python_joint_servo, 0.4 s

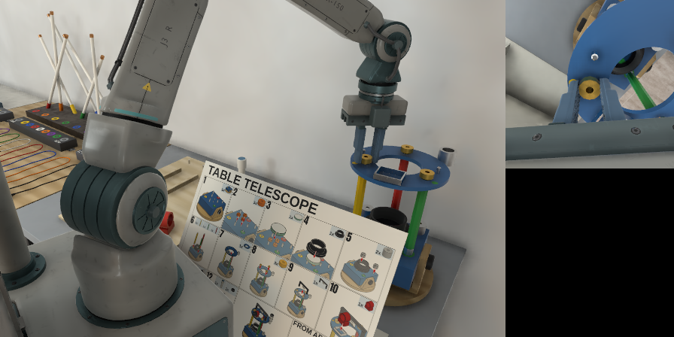R joints -25 27 -44 101 21 61 -82, 540 -75 290, -1 0 -100, 82 -57 -1, 23. Torso joints 581. Base. Camera -87 -481 619, 56 69 -45, 78 -63 1
arm.servo_j([-0.437, 0.476, -0.776, 1.770, 0.368, 1.059, -1.430])
arm.gripper.move(0.023)
torso.move(0.581)
base.move(0.000, 0.000, 0.000)

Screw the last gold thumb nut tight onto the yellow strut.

arm.servo_j([-0.581, 0.576, -1.009, 1.763, 0.528, 1.123, -0.574])
arm.gripper.move(0.015)
torso.move(0.582)
